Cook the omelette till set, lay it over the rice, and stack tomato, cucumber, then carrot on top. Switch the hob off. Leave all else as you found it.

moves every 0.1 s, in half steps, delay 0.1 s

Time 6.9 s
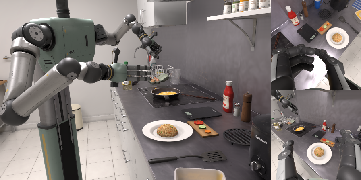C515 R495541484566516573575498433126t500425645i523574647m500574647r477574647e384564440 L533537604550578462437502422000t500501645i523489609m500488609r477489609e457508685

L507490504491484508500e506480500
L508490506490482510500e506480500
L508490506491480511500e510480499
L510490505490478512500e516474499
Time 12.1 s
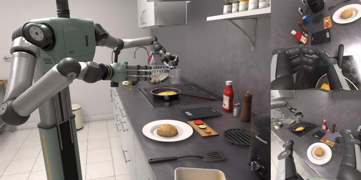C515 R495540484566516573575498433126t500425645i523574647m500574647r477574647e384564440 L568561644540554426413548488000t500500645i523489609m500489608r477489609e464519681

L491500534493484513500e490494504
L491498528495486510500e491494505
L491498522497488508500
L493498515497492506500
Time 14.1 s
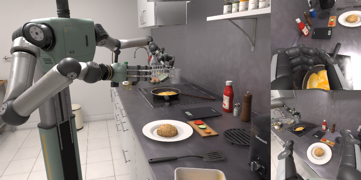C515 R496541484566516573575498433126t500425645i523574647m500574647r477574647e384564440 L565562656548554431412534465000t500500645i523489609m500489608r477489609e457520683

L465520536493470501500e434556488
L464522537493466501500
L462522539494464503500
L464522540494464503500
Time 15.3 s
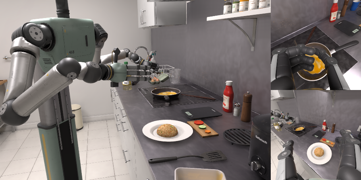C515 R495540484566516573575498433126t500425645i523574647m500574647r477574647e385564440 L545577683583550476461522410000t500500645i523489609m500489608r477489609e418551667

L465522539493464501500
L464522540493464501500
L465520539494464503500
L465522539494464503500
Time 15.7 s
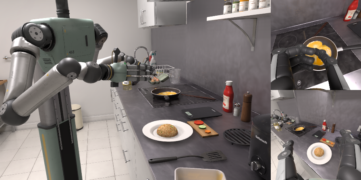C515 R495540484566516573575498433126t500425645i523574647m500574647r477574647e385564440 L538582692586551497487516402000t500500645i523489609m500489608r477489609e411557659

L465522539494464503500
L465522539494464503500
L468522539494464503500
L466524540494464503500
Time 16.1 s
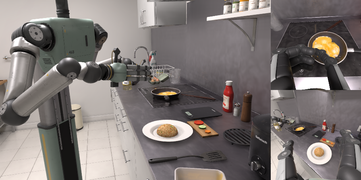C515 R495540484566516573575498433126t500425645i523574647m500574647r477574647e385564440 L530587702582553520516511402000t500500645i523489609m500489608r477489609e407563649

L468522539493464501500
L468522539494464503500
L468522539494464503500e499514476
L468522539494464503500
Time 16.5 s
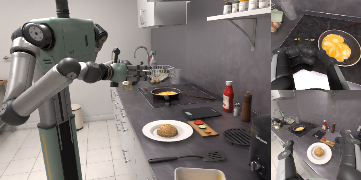C515 R495540484566516573575498433126t500425645i523574647m500574647r477574647e384564440 L524592711574556538542506409000t500500645i523489609m500489608r477489609e407567643

L466522540494464503500
L466522540494462503500
L469522540494464503500
L469524540494464503500
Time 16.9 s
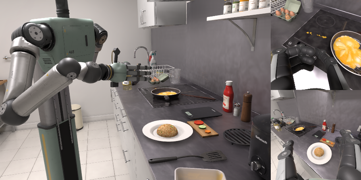C515 R495540484566516573575498433126t500425645i523574647m500574647r477574647e384564440 L518597720562559551562503421000t500500645i523489609m500489608r477489609e408569640

L468522542494464503500
L468522542494462503500e517506500
L469520540494464503500e517502509
L471520539494464503500
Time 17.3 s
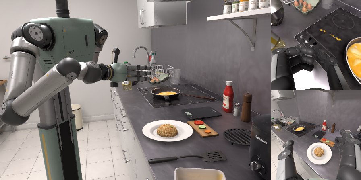C515 R495540483566516573575498433126t500425645i523574647m500574647r477574647e384564440 L510603730543563564583501444000t500500645i523489609m500489608r477489609e413572639

L474518533496468501500
L477516530496474501500
L482508522497482503500
L488504514499488501500
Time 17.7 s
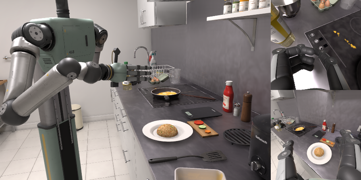C515 R495541484566516573575498433126t500425645i523574647m500574647r477574647e384564440 L505606737530566569592500461000t500500645i523489609m500489608r477489609e416572641

L493502507500492500500
hold
hold
hold
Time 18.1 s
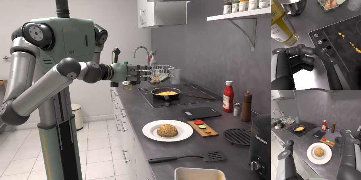C515 R495540484566516573575498433126t500425645i523574647m500574647r477574647e384564440 L504607739525567570594500467000t500500645i523489609m500489608r477489609e418572642

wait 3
L499500501
hold
L497498500
hold
L500502508
L505508520
L513516537
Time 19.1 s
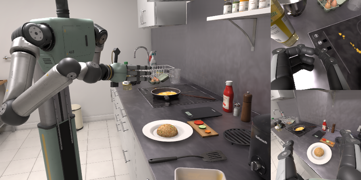C515 R495540483566516573575498433126t500425645i523574647m500574647r477574647e384564440 L505608741525567570594500467000t500500645i523489609m500489608r477489609e419572643

L517524553500502500500e537488534
L522530564e546482542
L525534573e557480545
L525534570e563478543
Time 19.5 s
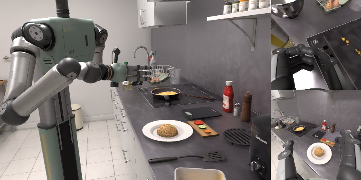C515 R495540484566516573575498433126t500425645i523574647m500574647r477574647e384564440 L509614752525567570594500466000t500500645i523489609m500489608r477489609e426569649

L521530560
L514526541
L505522523
L500516508
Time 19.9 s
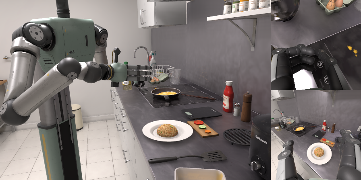C515 R496540484566516573575498433126t500425645i523574647m500574647r477574647e384564440 L514621764525567570594500466000t500500645i523489609m500489608r477489609e438565657

L497506503
hold
hold
hold
L499500499
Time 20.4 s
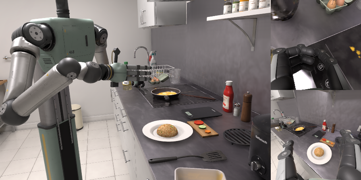C515 R495540484566516573575498433126t500425645i523574647m500574647r477574647e384564440 L514622765525567570594500466000t500500645i523489609m500489608r477489609e441564657

L497504497
L497506497
L496508498
L497506500
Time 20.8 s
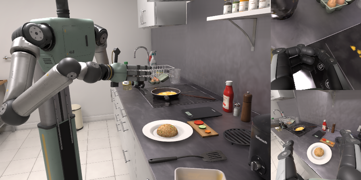C515 R495540484566516573575498433126t500425645i523574647m500574647r477574647e384564440 L514624765525567570594500466000t500500645i523489609m500489608r477489609e441564657

L497506500
L497506500
L497508500
L496510498
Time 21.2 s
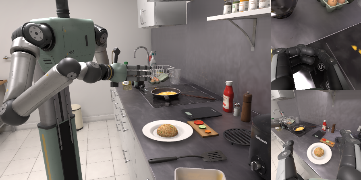C515 R495540483566516573575498433126t500425645i523574647m500574647r477574647e384564440 L514625765526566570594500466000t500499645i523489609m500489608r477489609e442564657

L496498498
hold
L496498501
hold
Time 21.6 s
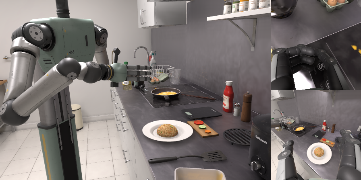C515 R495541484566516573575498433126t500425645i523574647m500574647r477574647e384564440 L514625765525567570594500466000t500499645i523489609m500489608r477489609e442564657

Lt500502501
hold
L497492500
L497482500
L499480493t500501500
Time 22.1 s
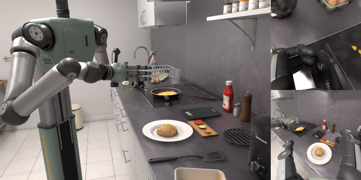C515 R495540484566516573575498433126t500425645i523574647m500574647r477574647e384564440 L514624765525567570594500466000t500500645i523489609m500489608r477489609e441564657

L501484480t500500499
L504490463t500499500
L507494444
L509496431
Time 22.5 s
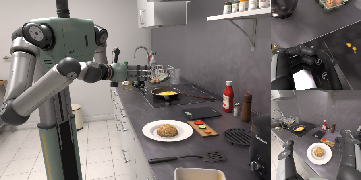C515 R495540484566516573575498433126t500425645i523574647m500574647r477574647e384564440 L515622759525567570594500466000t500500645i523489609m500489608r477489609e438566655

L509498428e467518471
L507500438
L504504455
L501506475
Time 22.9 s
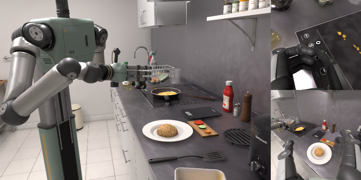C515 R495540483566516573575498433126t500425645i523574647m500574647r477574647e384564440 L517622744525567570594500466000t500500645i523489609m500489608r477489609e431571647

L499502490
hold
hold
hold
L499502499
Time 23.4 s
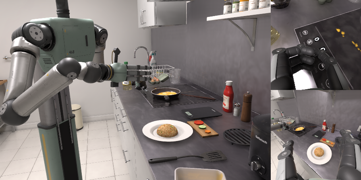C515 R495540484566516573575498433126t500425645i523574647m500574647r477574647e384564440 L517622743525567570594500466000t500500645i523489609m500489608r477489609e431572647

L499506499
L497508500
L497506500
L497506500
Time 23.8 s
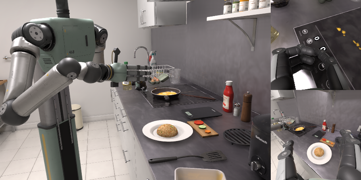C515 R495540484566516573575498433126t500425645i523574647m500574647r477574647e384564440 L517624743525567570594500466000t500500645i523489609m500489608r477489609e431572647

L497508500
L497508500
L497510500
L497498500t500501500
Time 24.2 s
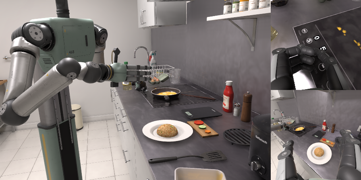C515 R495540483566516573575498433126t500425645i523574647m500574647r477574647e384564440 L518625743526566570594500466000t500499645i523489609m500489608r477489609e432572647

hold
hold
hold
Lt500501500
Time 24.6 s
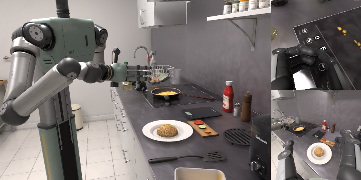C515 R495540484566516573575498433126t500425645i523574647m500574647r477574647e384564440 L517625743525567570594500466000t500500645i523489609m500489608r477489609e432572646

hold
L497494500
L497484500t500501501
L499478493
L502482482
L502490465t500499500
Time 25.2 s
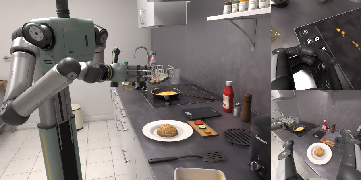C515 R495540484566516573575498433126t500425645i523574647m500574647r477574647e384564440 L517622742525567570594500466000t500501645i523489609m500489608r477489609e431572646

L506494445
L507496432e476504487
L508498429e476500492
L507500438
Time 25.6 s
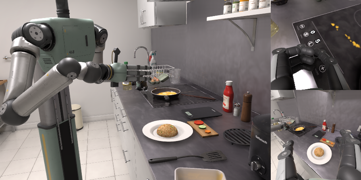C515 R495540484566516573575498433126t500425645i523574647m500574647r477574647e384564440 L519621729525567570594500466000t500500645i523489609m500489608r477489609e426573643

L505504453
L504504472
hold
L499500499
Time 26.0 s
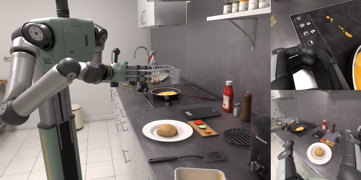C515 R495540483566516573575498433126t500425645i523574647m500574647r477574647e384564440 L521622721526567570594500466000t500500645i523489609m500489608r477489609e424574642

hold
hold
L499500499
L499504499
L497506500
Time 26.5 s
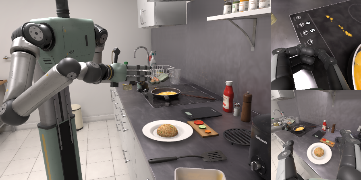C515 R495540484566516573575498433126t500425645i523574647m500574647r477574647e384564440 L521623720525567570594500466000t500500645i523489609m500489608r477489609e424574641

L497508500
L497508500
L497508500
L497508500
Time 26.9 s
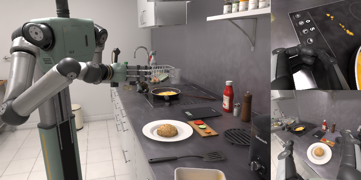C515 R495540484566516573575498433126t500425645i523574647m500574647r477574647e384564440 L521625720526567570594500466000t500500645i523489609m500489608r477489609e425574641

L497508500
L497498500
Lt500501500
hold
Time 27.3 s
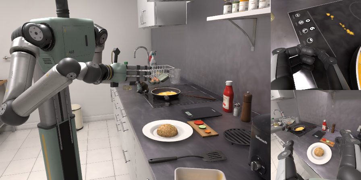C515 R495541483566516573575498433126t500425645i523574647m500574647r477574647e384564440 L521625720526567570594500466000t500499645i523489609m500489608r477489609e425574641

hold
Lt500501500
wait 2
L499494501
L499488501
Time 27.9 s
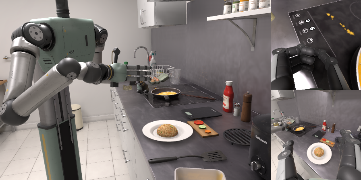C515 R495540484566516573575498433126t500425645i523574647m500574647r477574647e384564440 L521625720525567570594500466000t500500645i523489609m500489608r477489609e425574641

L497486500
hold
hold
hold
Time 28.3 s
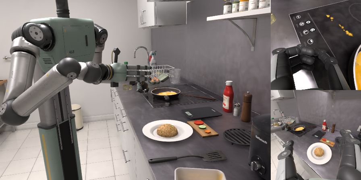C515 R495540484566516573575498433126t500425645i523574647m500574647r477574647e384564440 L520623720525567570594500466000t500500645i523489609m500489608r477489609e425574641

L500500500
L500504500
L497508500
L497508500
L497508500
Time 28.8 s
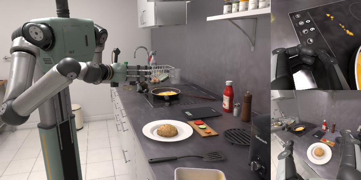C515 R495540484566516573575498433126t500425645i523574647m500574647r477574647e384564440 L521625720525567570594500466000t500500645i523489609m500489608r477489609e425574641

L497506500
L497508500
L497512500t500500501
L497498500
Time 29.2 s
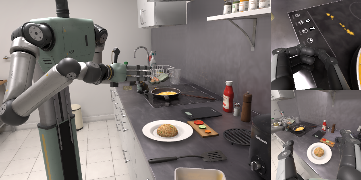C515 R495540483566516573575498433126t500425645i523574647m500574647r477574647e384564440 L521625720526566570594499466000t500499644i523489609m500489608r477489609e425574640

hold
Lt500501501
hold
hold
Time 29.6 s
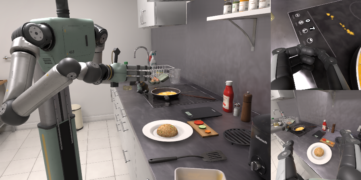C515 R495540483566516573575498433126t500425645i523574647m500574647r477574647e384564440 L521625720525567570594500466000t500499645i523489609m500489608r477489609e425574640

hold
L497492500t500501501
L497486500
L499488501t500501500
Lt500500499
hold
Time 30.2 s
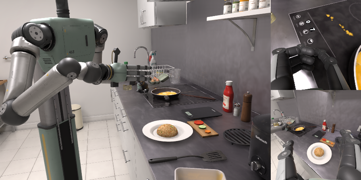C515 R495540484566516573575498433126t500425645i523574647m500574647r477574647e384564440 L521623721525567570594500466000t500500646i523489609m500489608r477489609e425574640

hold
L499500499
L499504499
L497508500
L497508500
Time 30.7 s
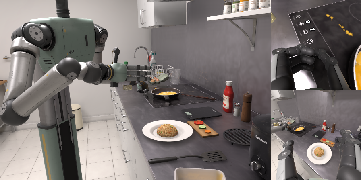C515 R495540484566516573575498433126t500425645i523574647m500574647r477574647e384564440 L521624720525567570594500466000t500500645i523489609m500489608r477489609e425574640

L497508500
L497508500
L497510500
L497498500
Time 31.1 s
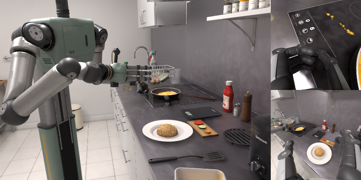C515 R495540483566516573575498433126t500425645i523574647m500574647r477574647e384564440 L521625720526567570594500466000t500500644i523489609m500489608r477489609e426575640

Lt500501501
hold
Lt500501501
hold
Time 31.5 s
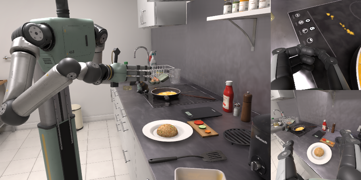C515 R495540484566516573575498433126t500425645i523574647m500574647r477574647e384564440 L521625720525567570594500466000t500500645i523489609m500489608r477489609e426575640

Lt500501501
L497494500
L497484500
L497478497
L496476490
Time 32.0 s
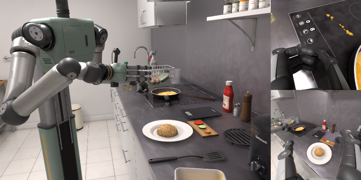C515 R495540484566516573575498433126t500425645i523574647m500574647r477574647e384564440 L521623720525567570594500466000t500500645i523489609m500489608r477489609e425575640

L491472481
L488466473
L487458466e471488511
L485454461
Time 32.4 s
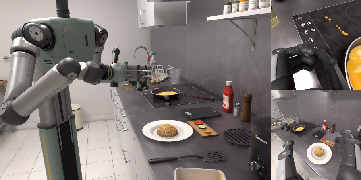C515 R495541484566516573575498433126t500425645i523574647m500574647r477574647e384564440 L519616714526567570594500466000t500500645i523489609m500489608r477489609e420573640

L484452463
L484454466
L487460469t500499500
L489468474
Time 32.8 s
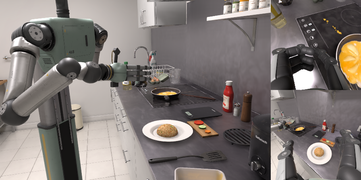C515 R495540483566516573575498433126t500425645i523574647m500574647r477574647e384564440 L516607707526567570594500466000t500500645i523489609m500489608r477489609e416571642

L492478483
L496488493
hold
hold
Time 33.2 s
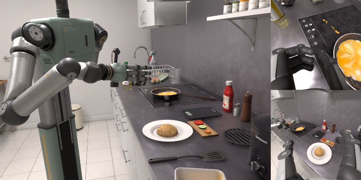C515 R495540484566516573575498433126t500425645i523574647m500574647r477574647e384564440 L515604704526567570594500466000t500500645i523489609m500489608r477489609e413568646

hold
R498502486500506503500 L503494489501506499500
R499506467498512504500 L509490475501514499500
R500512450497518508500 L514486459501520499500e481504480
R499514438495522510500 L518482447500526497500e477508470
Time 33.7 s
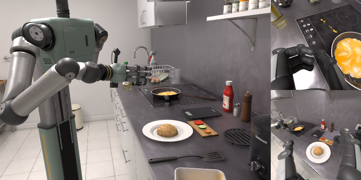C515 R496541480569518570572499430126t500425645i523574647m500574647r477574647e383564440 L516603701529567569592500461000t500500645i523489609m500489608r477489609e412568645

R500516434495524510500 L523480437500532497500e473516454
R500516434497524511500 L527478433502536496500e476522443
R502516435497526511500 L530478430500538494500e480522439
R505516435495526513500 L530478430500538494500e485518443
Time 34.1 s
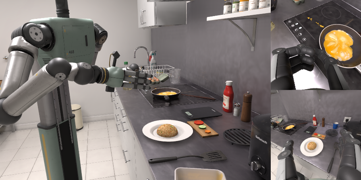C515 R497546464579526556557502418126t500425645i523574647m500574647r477574647e377561437 L522598686547565560579499439000t500500645i523489609m500489608r477489609e406572633

R505516435495526513500 L529478431499538496500e490514452
R503514436495526510500 L530478433499536496500e497510467
R503516436495524510500 L530478433500536494500e499506484
R503516436495524513500 L530478433500538494500e503502500
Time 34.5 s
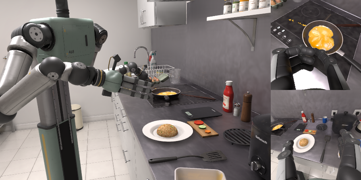C515 R498550450585535539540504409126t500425645i523574647m500574647r477574647e374559436 L529593671563563545560497420000t500500645i523489609m500489608r477489609e405574627

R503514434495526513500 L529478431499538496500e507498516
R503516436497526511500 L530478433499538496500e511494529
R503516436495526510500 L531478434499538496500e516492537
R504514438494526511500 L531476434500538497500e520492544
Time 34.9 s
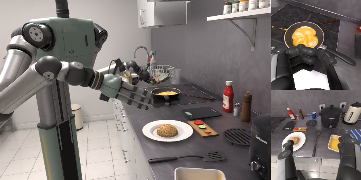C515 R499554435587543522522504403126t500425645i523574647m500574647r477574647e374557433 L536588655575560526535496406000t500500645i523489609m500489608r477489609e407573631

R504514438495524513500 L531476434500538497500e527490549
R504516438497524511500 L531478434499536496500e530488549
R504514438495524510500 L533478433499538496500
R503514442495522510500 L531476434500538494500
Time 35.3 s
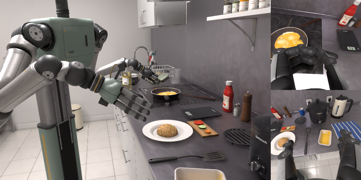C515 R501558420586551505504502400126t500425645i523574647m500574647r477574647e376554431 L543584640581558505509496400000t500500645i523489609m500489608r477489609e413571641

R501510455497518508500 L531476434500538494500
R501506472497512506500 L531476434500536497500
R499502487 L531476434500536497500
R499498499500502500500 L533476433500538494500
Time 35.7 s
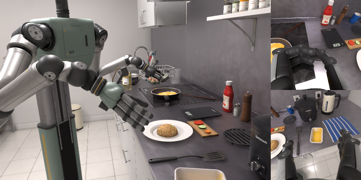C515 R501560412583556495494500400126t500425645i523574647m500574647r477574647e377553430 L549580626581556486484498401000t500500645i523489609m500489608r477489609e421569647

R497498503500502500500 L533476433500538494500
L531476434500536497500
L527478441500532497500
L523482451500526497500
